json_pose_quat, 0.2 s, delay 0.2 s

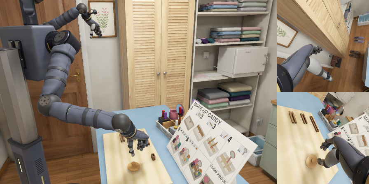R 44 -619 93, 1 0 -100, 99 -15 1, 37, tips 15 21 124, 24 73 125, 6 73 125, -10 40 66, -21 39 59. L 590 42 577, 0 0 -100, -100 0 0, 96, tips 15 12 123, 21 -106 124, 4 -106 125, -13 -107 122, -28 -104 102. Base. Camera -603 -1008 632, 82 47 -32, 49 -87 -3
{"right": {"position": [0.044, -0.619, 0.093], "rotation": [0.002, 0.758, 0.652, 0.003], "gripper": 0.037, "thumb": [0.015, 0.021, 0.124], "index": [0.024, 0.073, 0.125], "middle": [0.006, 0.073, 0.125], "ring": [-0.010, 0.040, 0.066], "little": [-0.021, 0.039, 0.059]}, "left": {"position": [0.590, 0.042, 0.577], "rotation": [0.000, 0.707, -0.707, 0.000], "gripper": 0.096, "thumb": [0.015, 0.012, 0.123], "index": [0.021, -0.106, 0.124], "middle": [0.004, -0.106, 0.125], "ring": [-0.013, -0.107, 0.122], "little": [-0.028, -0.104, 0.102]}, "base": [0.000, 0.000, 0.000]}

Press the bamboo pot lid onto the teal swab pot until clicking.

{"right": {"position": [0.019, -0.615, 0.070], "rotation": [0.000, 0.758, 0.652, 0.001]}, "left": {"position": [0.590, 0.041, 0.577]}}
